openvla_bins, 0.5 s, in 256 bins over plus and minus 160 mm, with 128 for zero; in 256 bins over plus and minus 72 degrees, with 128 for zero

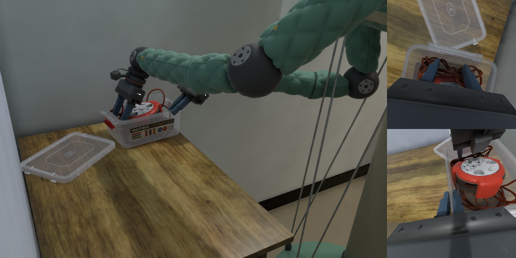R -69 -64 1185, -70 69 -19, -57 -38 73, 8. L -250 -37 1169, -42 90 14, -57 -38 73, 55. Camera 1326, 3 -90 -44

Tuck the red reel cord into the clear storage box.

128 128 128 128 128 128 16 128 137 132 133 132 121 128
